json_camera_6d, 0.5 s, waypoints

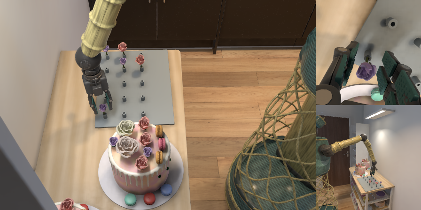R -214 -1 1368, 8 69 72, 95 -27 15, 44. Camera 1169, 0 -60 -80
{"arm": {"position": [-0.214, -0.001, 1.368], "rotation": [-0.303, -0.667, 0.680, 0.949, -0.274, 0.154], "gripper": 0.044}}

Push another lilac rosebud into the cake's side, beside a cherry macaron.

{"arm": {"position": [-0.214, 0.000, 1.368], "rotation": [-0.305, -0.668, 0.679, 0.949, -0.273, 0.158], "gripper": 0.034}}
